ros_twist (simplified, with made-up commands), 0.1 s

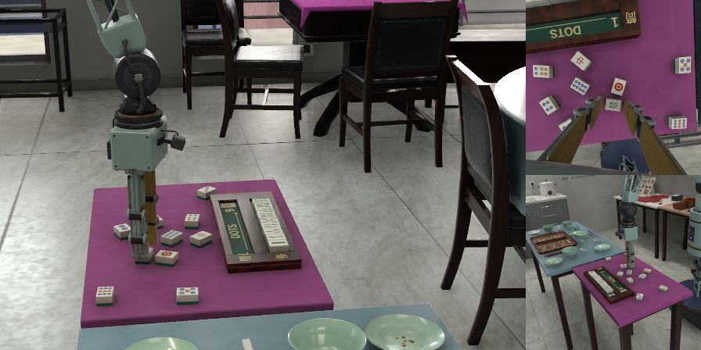R 650 349 46, 0 0 -100, 18 -98 0, 55. Base. Camera 1344 -1051 736, -29 90 -34, 95 31 0

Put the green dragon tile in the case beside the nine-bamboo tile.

twist: {linear: {x: 0.001, y: -0.001, z: -0.024}, angular: {x: 0.00, y: 0.00, z: 0.00}}
gripper: {position: 0.015}
cmd_vel: {linear: {x: 0.000, y: 0.000}, angular: {z: 0.00}}
